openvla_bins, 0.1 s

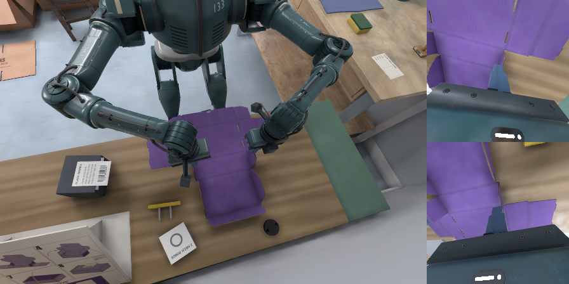R -63 63 625, 4 35 94, -97 24 -5, 0. L 136 24 653, -19 40 90, 95 -15 26, 0. Base. Camera 1463, 8 -38 -92

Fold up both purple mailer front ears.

117 116 132 127 126 129 0 132 113 134 128 130 127 0 128 128 128
